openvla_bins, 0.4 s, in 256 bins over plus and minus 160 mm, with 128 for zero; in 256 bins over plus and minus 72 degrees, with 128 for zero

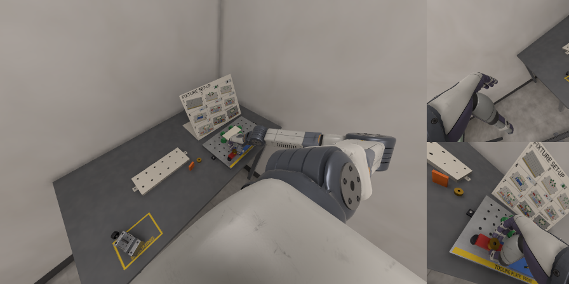R 121 45 813, 0 64 77, -65 -58 49, 24, tips 15 21 124, 24 61 126, 6 59 126, -10 40 66, -21 39 59. L -561 334 29, 0 64 77, 71 54 -45, 96, tips 15 12 123, 21 -106 124, 4 -106 125, -13 -107 122, -28 -104 102. Base. Head -45 50. Camera 720, 0 -64 -77

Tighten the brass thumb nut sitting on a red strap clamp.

128 129 129 128 161 168 17 129 141 126 128 121 127 128 126 125 128 128 125 128 128 126 128 128 128 128 128 128 255 128 128 128 128 128 128 128 128 128 128 128 128 128 128 128 128 128 128 128 128
